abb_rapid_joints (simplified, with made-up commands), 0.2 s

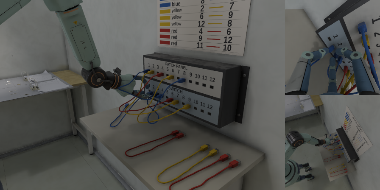R joints -19 41 112 25 -46 48, 636 156 128, 90 1 -44, 23 -86 45, 23, tips 0 -20 148, 16 9 146, -18 10 147. Torso joints 284. Base. Camera 126 -531 414, 55 76 -34, 80 -59 -3
MoveAbsJ [-19.2,41.4,111.6,24.7,-46.3,48.3], v10, fine, tool0;
g_MoveTo 23.0;
Set_thumb [0.0,-20.2,147.7];
Set_index [15.7,9.0,146.5];
Set_middle [-17.6,10.0,147.3];
Set_torso [283.7];
Set_base [0.0,0.0,0.0];

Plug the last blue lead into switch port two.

MoveAbsJ [-19.7,38.6,113.7,26.3,-44.3,47.8], v100, fine, tool0;
g_MoveTo 26.0;
Set_thumb [0.0,-19.2,146.7];
Set_index [16.2,9.5,146.5];
Set_middle [-20.5,11.8,147.0];
Set_base [-0.1,0.0,0.0];
